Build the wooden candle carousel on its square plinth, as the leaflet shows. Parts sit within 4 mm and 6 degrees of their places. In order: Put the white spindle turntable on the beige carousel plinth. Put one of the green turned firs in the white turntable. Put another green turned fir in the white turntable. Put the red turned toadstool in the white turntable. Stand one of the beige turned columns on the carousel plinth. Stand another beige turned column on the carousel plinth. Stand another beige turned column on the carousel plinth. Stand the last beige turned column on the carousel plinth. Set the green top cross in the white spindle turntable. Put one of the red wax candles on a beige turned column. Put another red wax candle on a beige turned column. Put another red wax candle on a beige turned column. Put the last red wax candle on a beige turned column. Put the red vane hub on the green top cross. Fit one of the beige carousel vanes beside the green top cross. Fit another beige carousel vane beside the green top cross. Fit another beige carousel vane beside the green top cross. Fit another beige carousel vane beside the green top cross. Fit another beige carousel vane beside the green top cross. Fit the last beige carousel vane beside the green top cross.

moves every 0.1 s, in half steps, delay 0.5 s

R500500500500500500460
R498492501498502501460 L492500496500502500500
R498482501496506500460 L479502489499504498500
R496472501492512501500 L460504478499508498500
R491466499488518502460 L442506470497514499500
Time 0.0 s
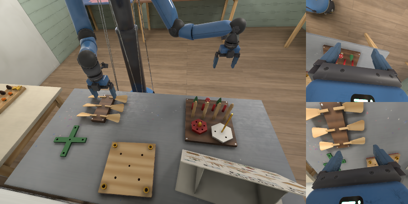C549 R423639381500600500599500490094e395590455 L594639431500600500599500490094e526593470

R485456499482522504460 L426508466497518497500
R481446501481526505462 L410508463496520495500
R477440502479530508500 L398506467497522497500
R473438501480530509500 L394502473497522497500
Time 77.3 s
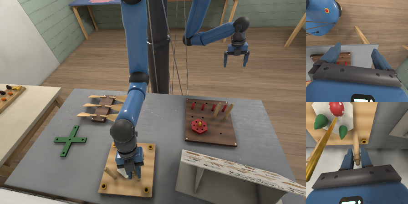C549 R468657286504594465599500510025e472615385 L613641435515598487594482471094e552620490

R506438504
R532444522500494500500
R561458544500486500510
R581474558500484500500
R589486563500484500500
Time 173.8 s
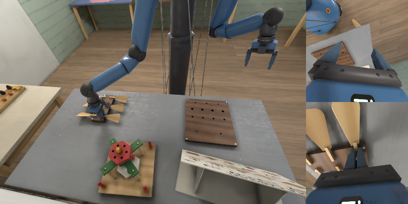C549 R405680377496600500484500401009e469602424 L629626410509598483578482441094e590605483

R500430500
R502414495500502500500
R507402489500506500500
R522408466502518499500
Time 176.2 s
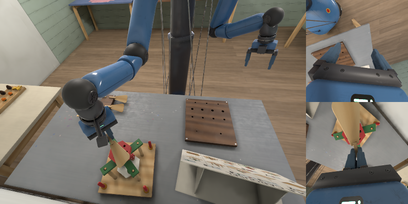C549 R453617304498600503418500443009e475576376 L629626410509598483578482441094e590605483

R498532501
R498516501
hold
R500500500
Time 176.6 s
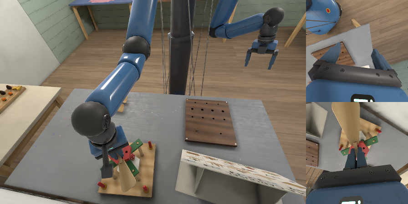C549 R460623294498600504410500457009e478568370 L629627410509598483578482441094e590605483

hold
hold
R500502500
R500504500501502502500
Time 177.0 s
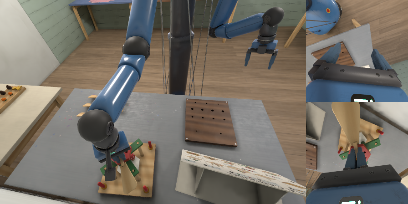C549 R459629294499600503410500457009e478568370 L629626410509598483578482441094e590605483

R500506500
R500508500
R500510500
R500508500
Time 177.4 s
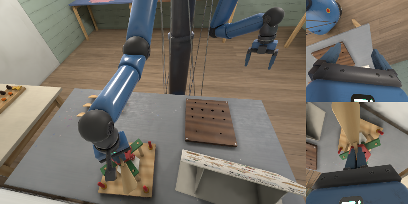C549 R459629294499600503410500457009e478568370 L629626410509598483578482441094e590605483

hold
hold
R501500502
hold
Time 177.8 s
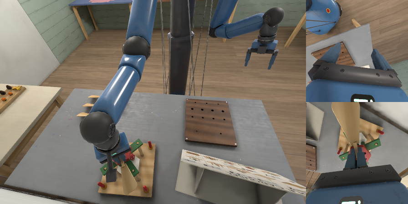C549 R459631294498600504409499458009e478568370 L629626410509598483578482441094e590605483

R500502500
R500506500
R500512500
R500516500
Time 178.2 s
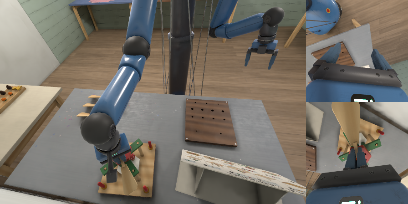C549 R459632294498600503409499458009e478568370 L629626410509598483578482441094e590605483

R500514500
R501508502
hold
hold
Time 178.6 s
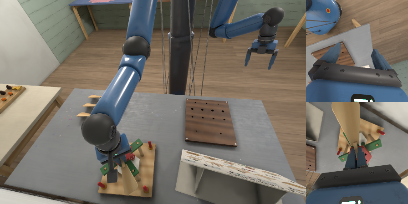C549 R459633294498600504409499458009e478568370 L629626410509598483578482441094e590605483

R500502500500500500510
R498502501500500500508
hold
hold
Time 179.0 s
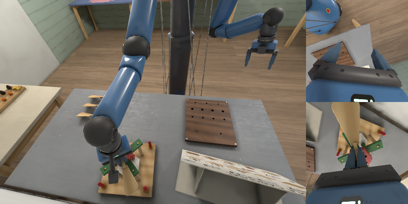C549 R459635294498600503409499458009e478568370 L629626410509598483578482441094e590605483

hold
hold
hold
hold
hold
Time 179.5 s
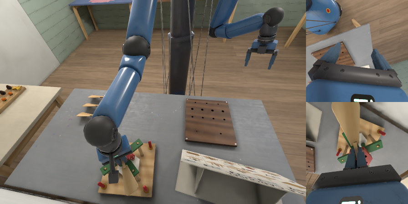C549 R459635294497600503409499458009e478568369 L629626410509598483578482441094e590605483

R500484500
R500468500
R500452504500498500500
R495442515500494500500
R480454544500482500500
R465480573500472500510
